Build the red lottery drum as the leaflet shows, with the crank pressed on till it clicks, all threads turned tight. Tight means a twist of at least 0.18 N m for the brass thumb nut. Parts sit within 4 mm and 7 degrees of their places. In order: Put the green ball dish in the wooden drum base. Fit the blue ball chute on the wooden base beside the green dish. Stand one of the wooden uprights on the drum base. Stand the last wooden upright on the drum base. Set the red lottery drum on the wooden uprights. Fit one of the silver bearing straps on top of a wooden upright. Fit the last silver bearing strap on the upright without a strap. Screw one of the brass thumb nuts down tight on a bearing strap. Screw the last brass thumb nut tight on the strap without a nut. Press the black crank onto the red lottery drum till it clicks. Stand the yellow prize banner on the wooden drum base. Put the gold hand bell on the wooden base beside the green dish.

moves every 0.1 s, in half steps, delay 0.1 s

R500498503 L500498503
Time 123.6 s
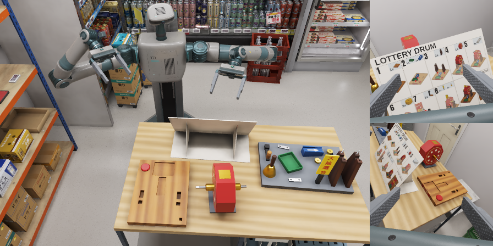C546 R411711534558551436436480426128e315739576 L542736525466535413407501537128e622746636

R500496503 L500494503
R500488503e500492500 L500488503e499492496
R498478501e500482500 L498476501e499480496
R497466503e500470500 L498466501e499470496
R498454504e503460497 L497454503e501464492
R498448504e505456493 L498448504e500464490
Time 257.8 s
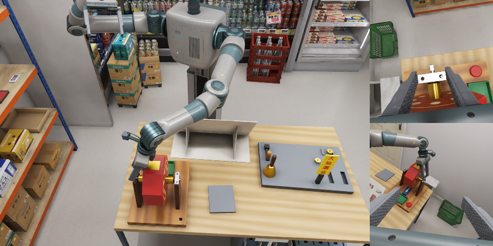C546 R408653533518551416407480468128e347680618 L437746418459591503506500600057e525691477

L505500509
L505504509
L505508506
L504510502
L504510502
L503510503
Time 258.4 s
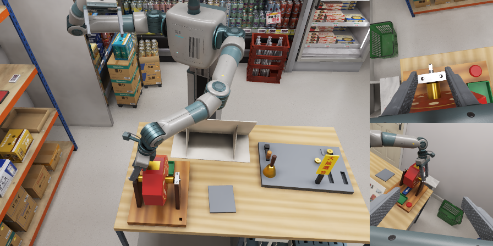C546 R408653533518551416407480468128e347680618 L438748418459591503506500600057e526692477

L503510503
L504510505
L504510505
L505510503
L504510502
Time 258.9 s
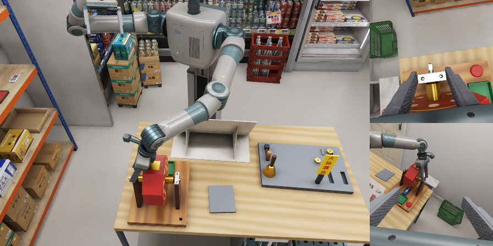C546 R408653533518551416407480468128e347680618 L437751418459591503506500600057e526693477

L503510503
L503510503
L503510503
L504508502
hold
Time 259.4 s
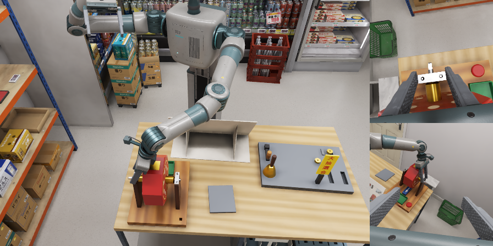C546 R408653533518551416407480468128e347680618 L437753418459591503506500600057e526695477

L504502505
L504500505
hold
hold
L503500503500502500515
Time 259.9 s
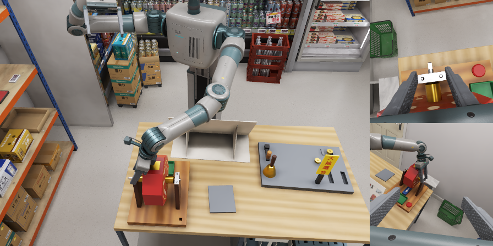C546 R408653533518551416407480468128e347680618 L437754418459591502506500600057e527695477

hold
hold
L505496503
hold
hold
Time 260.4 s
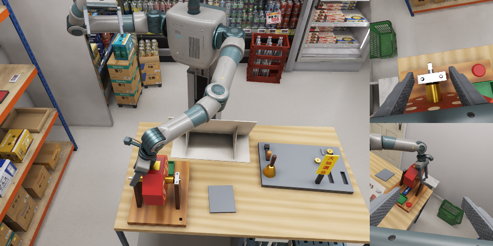C546 R408653533518551416407480468128e347680618 L437755418459591503507500600072e526695477

hold
hold
L510476502
L517450502
L527416501
L534392500
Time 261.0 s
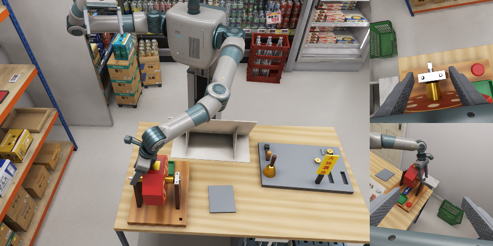C546 R408653533518551416407480468128e347680618 L438751418459591503507500600072e528694476

L541376500
L545368502500498500500
L552370504501496502500
L558374507503492500500
L573382510504486499500
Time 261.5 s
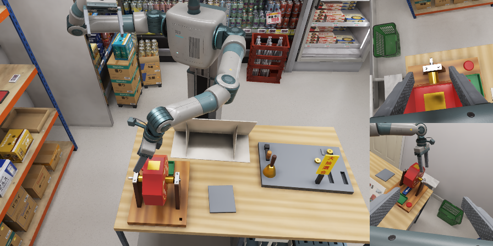C546 R408653533518551416407480468128e347680618 L446726418459591502505500600072e535681475

L588392516504480499500
L606414522507472499500
L620436526508464501500
L625466529511458501500
L628490532511456501500
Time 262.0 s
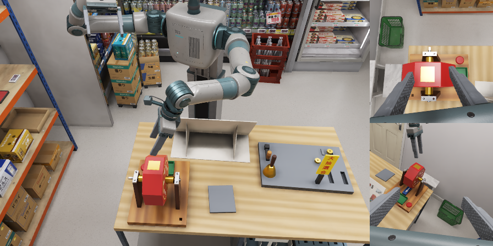C546 R408653533518551416407480468128e346680618 L465705421459591498489497599072e555672474

L622514535513454500500
L619530534513454500500e629520521
L614542535513454500500
L616546537513454500500
L616548537512454498500
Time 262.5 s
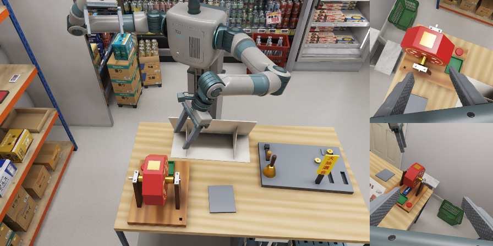C546 R409653533518551416407480468128e346680618 L493708428460591491453489587072e591676478

L617548536512454498500
L617548536512454498500
L619548534513454500485
L622548535513454500500
L622548535512454498500
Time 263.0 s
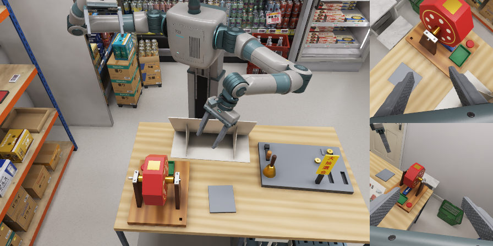C546 R409653533518551416407480468128e346680618 L516718435465592485428483567064e610680487

L623550536512454498500
L624550535512454498500
L626548534512454498500
L628548532512454498500
L628548532512454498500
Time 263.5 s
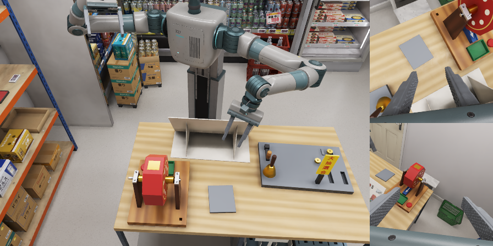C546 R409653533518551416407480468128e346680618 L543729442471594482409479537057e631685502

L629550534512454498500
L629550534512454498500
L629550534512454498500
L627548535512454498500
L626548536512454498500
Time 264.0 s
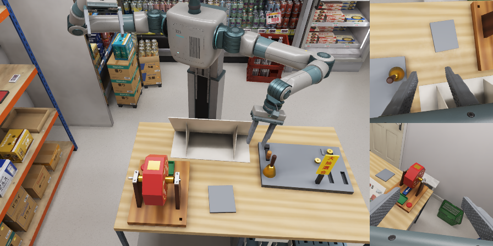C546 R409653533518551416407480468128e346680618 L571740448478596481403478502057e646687520

L623546533512454498500e540504574
L618544533512456498500e536504569
L607540529509460498500e528504560
L594534526509464498500e523498551
L583530525506468498500e519502542
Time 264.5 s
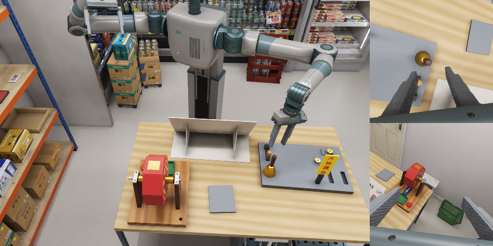C546 R409653533518551416407480468128e347681617 L597751455485597483408480468057e655688537

L580528525506468498500e515500540
L577530525506470498500
L577528525507470499500
L577528525507470499500
L576528523507468499500
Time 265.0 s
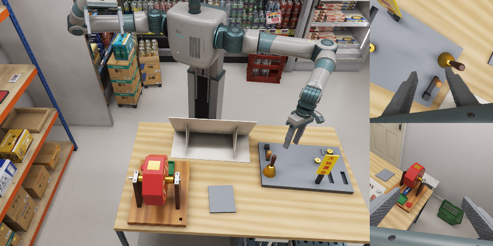C546 R409653533518551416407480468128e346680617 L615758460489598485418483446057e659687547

L574528524506468498500
L574526524506470498500
L574526524506470498500
L574526524506470498500e506502523
L572526524506468498500
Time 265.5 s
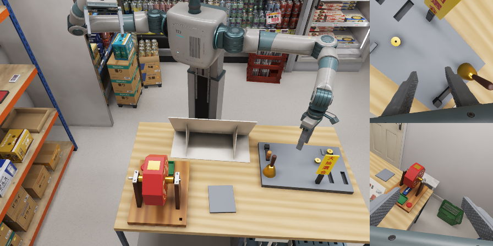C546 R409653533518551416407480468128e346680617 L631764464493599488433486427057e661686553

L573526523506468498500
L572526524506470498500
L573528526506470498500
L573526526504470499500
L573526526504468499500
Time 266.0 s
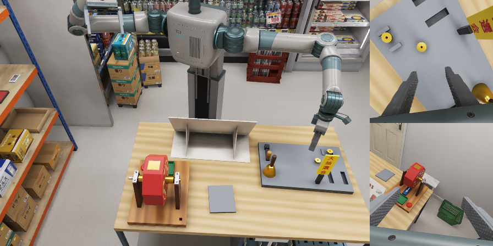C546 R409653533518551416407480468128e346681617 L649771469497600492453491412057e662686558

L573526526506468498500e502506509
L572526524506470498500
L572526524506470498500
L572526524506470498500
L572526524506470498500
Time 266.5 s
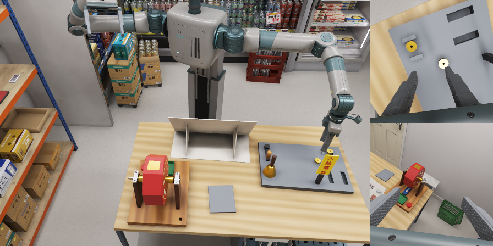C546 R409653533518551416407480468128e346681617 L663777474499600495473495404057e662687559

L569526524506470498500
L562522522504474499500
L548516517504478499500
L530508511
hold
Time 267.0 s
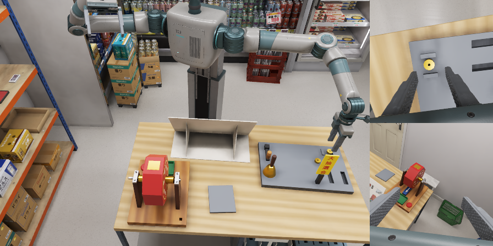C546 R409653533518551416407480468128e346681617 L677783478500600499493499400057e662687557

hold
hold
hold
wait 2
L497498503
hold
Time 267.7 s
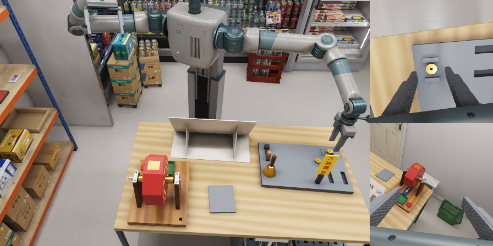C546 R409653533518551416407480468128e346681617 L679783478500600500496500400057e662687557

hold
hold
L497518503
L497538503e498514488
L497552503
L497552503498502501500
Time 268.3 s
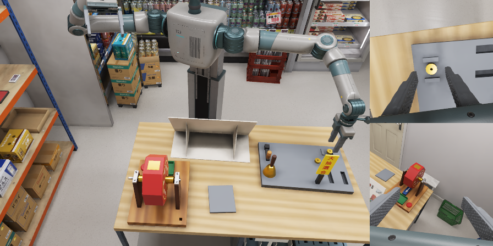C546 R409653533518551416407480468128e346681617 L678786478500600500496500400057e662687556

L497548503
L498540504
L500524503
hold
hold
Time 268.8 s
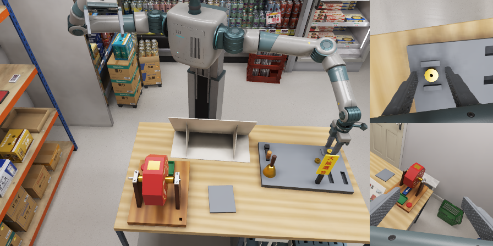C546 R409653533518551416407480468128e347681617 L678796478499600500495499400057e661690553

hold
L498498501500500500460
L498498501500500500460
L500498503500500500461
hold
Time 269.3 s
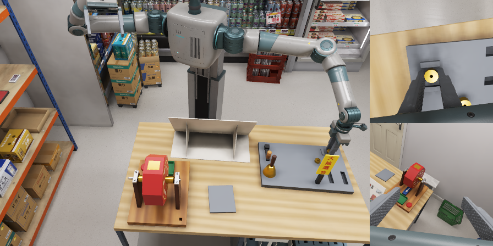C546 R409653533518551416407480468128e347681617 L678797478499600500495500400025e661690552

hold
hold
L493478501
L479458497
L449442488500498500500e505490512
L421440479500496500500e499492506
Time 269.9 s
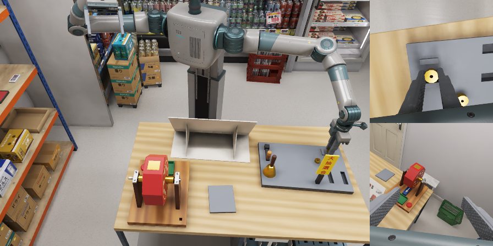C546 R409653533518551416407480468128e347681617 L675792477500600500495500400025e661688554

L397438473e499494498
L387438469500496500500
L382436467501496502500
L380436467500494503500
L381438468
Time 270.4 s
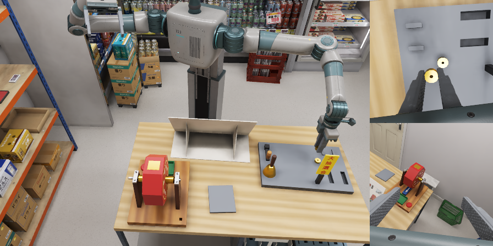C546 R409653533518551416407480468128e346681618 L654780471500600500498500400025e661687553

L380438467500496503500
L380440467501496502500e485506450
L377440467501496502500e480510441
L376444465501496502500e477512434
L376448465500496503500
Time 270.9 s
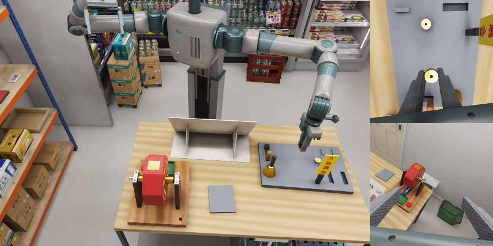C546 R409653533518551416407480468128e346681617 L628767463499600500501500400025e658687544

L374450464498496501500
L373454465498496501500
L371456466500496500500
L371460466
L371464463501498502500
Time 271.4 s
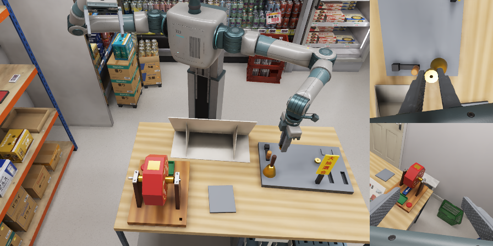C546 R409653533518551416407480468128e346680617 L601758455499600499505500400025e651688528

L371466463501498502500
L370468462500496500500
L369470463498496501500
Re500502500 L370472465e415494409
L370472465498496501500e410490413
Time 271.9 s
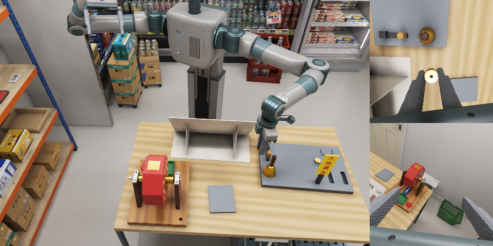C546 R409653533518551416407480468128e346680617 L573751446498600500507500400025e637689508

L371470463
L370470462500496500500
L370472462500496500500
L369472463499494498500
L370472465497494500500
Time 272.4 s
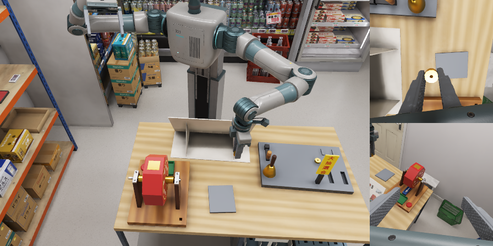C546 R409653533518551416407480468128e346680618 L545746438498600500510501400025e616687490

L370470465497494500500
L371470463498494501500
L371470463500494500500e369476455
L371472463500494500500e365474461
L371472463499494498500e357478468
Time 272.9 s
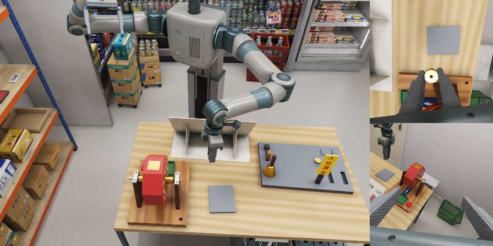C546 R409653533518551416407480468128e346680618 L517740429499600501514501401025e590684478

L371470463497494500500
L373472465497494500500
L387474469497494500500
L406482474497494500500
L436498482
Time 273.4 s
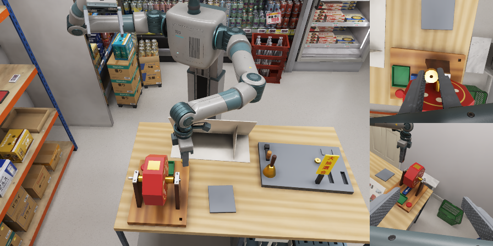C546 R408653533518551416407480468128e346680618 L490735421500600501519501402025e560679473

L463514489
L486516496
hold
hold
hold
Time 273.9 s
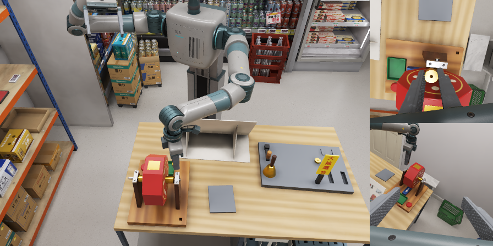C546 R409653533518551416407480468128e346680618 L483736419500600499520499402025e549680473

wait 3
L504498502
hold
hold
L505512503
L504528505
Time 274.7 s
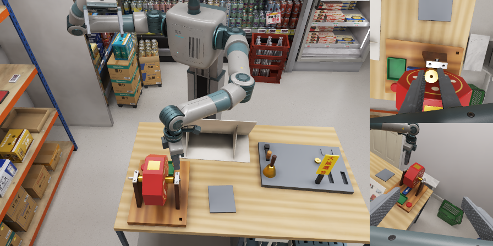C546 R408653533518551416407480468128e346680618 L483737419500600499520500402025e549680473

L505546506501500502500
L505552506
L507548505
L505536503
L504522505
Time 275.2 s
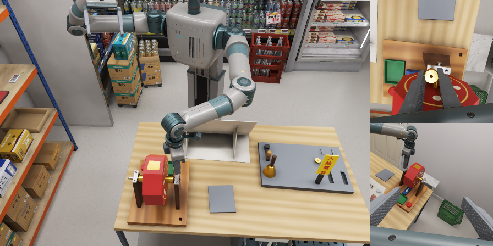C546 R408653533518551416407480468128e346680618 L484746420499600500520500402025e551684472

hold
L503500503
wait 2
L501500502
L501504502
L501508502
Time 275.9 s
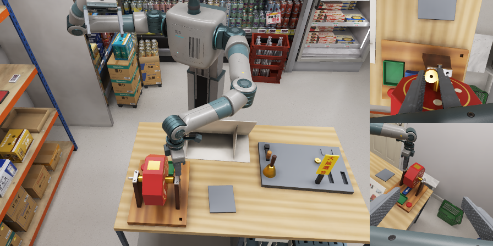C546 R409653533518551416407480468128e346680618 L484749420499600500520500402025e552686472

L503510503
L503514503
L501498502
hold
hold
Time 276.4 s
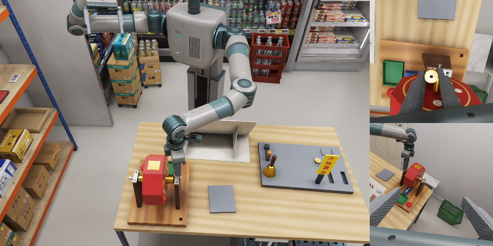C546 R409653533518551416407480468128e346680618 L484749420499600500520500402025e552687472

hold
hold
hold
hold
L503500503
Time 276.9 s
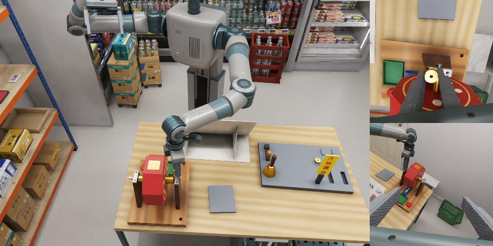C546 R409653533518551416407480468128e346680618 L483749420499600500520500402025e552686472

L503502503
L503504503
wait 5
L501504502
L501504504
L502504506
L504504505
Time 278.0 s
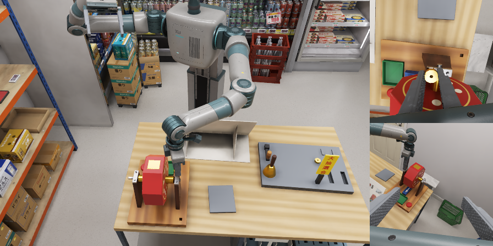C546 R409653533518551416407480468128e346680618 L483749420499600500520500402025e552687472

L505504503
hold
L503498503
L503500503
L501502504
